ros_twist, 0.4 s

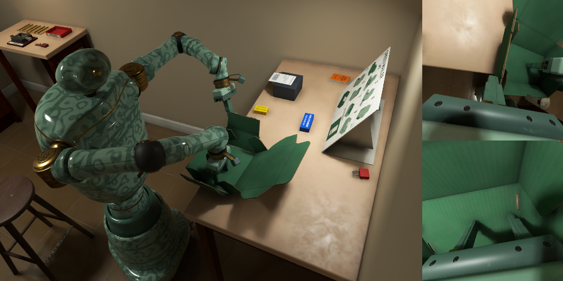R 476 66 15, 1 0 -100, -16 -99 0, 65. L 447 312 118, 28 -34 -90, -20 -94 29, 0. Base. Camera 810 -661 983, -31 65 -69, 94 33 -12

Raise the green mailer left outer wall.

right_twist: {linear: {x: 0.000, y: 0.000, z: 0.000}, angular: {x: 0.00, y: 0.00, z: 0.00}}
right_gripper: {position: 0.065}
left_twist: {linear: {x: -0.013, y: -0.138, z: 0.033}, angular: {x: -0.03, y: 0.31, z: -0.06}}
left_gripper: {position: 0.000}
cmd_vel: {linear: {x: 0.000, y: 0.000}, angular: {z: 0.000}}
